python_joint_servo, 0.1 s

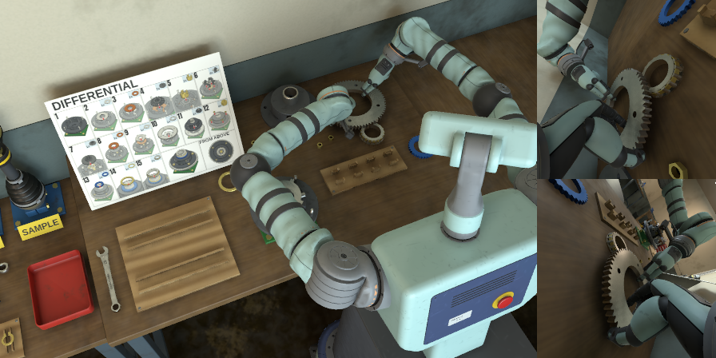R joints 84 40 -48 44 141 -101 -75, 671 -158 15, 24 17 -95, -45 89 5, 22, tips 12 14 105, 13 61 105, 5 36 62. L joints 93 36 -72 89 78 -65 27, 609 -30 19, 25 15 -96, -45 89 3, 22, tips 12 -13 105, 13 -61 105, 6 -36 62. Torso joints 134. Base. Camera -170 473 1180, 49 -18 -85, -37 -93 -1
right.servo_j([1.472, 0.693, -0.833, 0.764, 2.467, -1.771, -1.301])
right.gripper.move(0.022)
right.move_thumb(0.012, 0.014, 0.105)
right.move_index(0.013, 0.061, 0.105)
right.move_middle(0.005, 0.036, 0.062)
left.servo_j([1.624, 0.635, -1.251, 1.549, 1.364, -1.127, 0.474])
left.gripper.move(0.022)
left.move_thumb(0.012, -0.013, 0.105)
left.move_index(0.013, -0.061, 0.105)
left.move_middle(0.006, -0.036, 0.062)
torso.move(0.134)
base.move(0.000, 0.000, 0.000)

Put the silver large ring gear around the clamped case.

right.servo_j([1.469, 0.696, -0.833, 0.775, 2.466, -1.767, -1.298])
right.gripper.move(0.004)
right.move_thumb(0.018, 0.059, 0.084)
right.move_index(0.020, 0.021, 0.084)
right.move_middle(0.005, 0.036, 0.059)
left.servo_j([1.624, 0.635, -1.251, 1.550, 1.363, -1.128, 0.476])
left.gripper.move(0.005)
left.move_thumb(0.017, -0.058, 0.085)
left.move_index(0.020, -0.021, 0.084)
left.move_middle(0.006, -0.036, 0.060)
